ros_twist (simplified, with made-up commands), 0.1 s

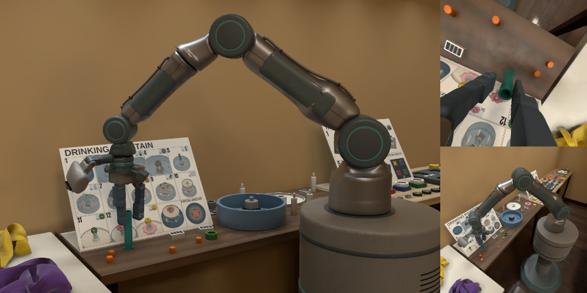R 510 392 82, 0 0 -100, 0 100 0, 34. Base. Camera -619 1073 470, 73 -67 -14, -68 -74 -1

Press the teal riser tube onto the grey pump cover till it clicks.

twist: {linear: {x: -0.001, y: -0.003, z: -0.013}, angular: {x: 0.00, y: 0.00, z: 0.00}}
gripper: {position: 0.034}
cmd_vel: {linear: {x: 0.000, y: 0.000}, angular: {z: 0.00}}
